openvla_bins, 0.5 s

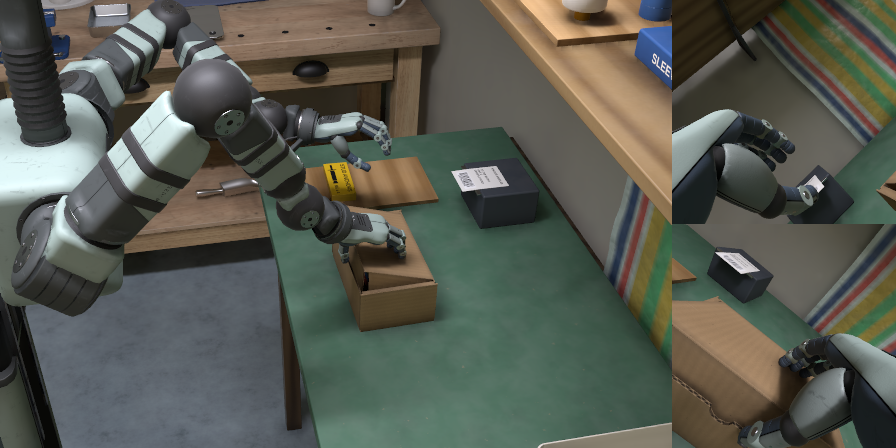R 54 45 1435, 9 60 80, 96 -26 9, 69, tips 14 0 105, 18 77 105, 4 85 104, -10 88 103. L 69 -118 1549, 71 66 27, -70 57 43, 35, tips 13 -15 105, 17 -62 105, 4 -63 105, -11 -63 102. Base. Camera 1835, 0 -81 -59

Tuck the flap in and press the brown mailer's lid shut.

126 140 136 127 126 130 255 127 125 128 127 134 128 127 131 129 128 129 128 169 131 149 135 101 126 99 128 126 128 128 130 128 128 130 128 128 128 128 128 128 128
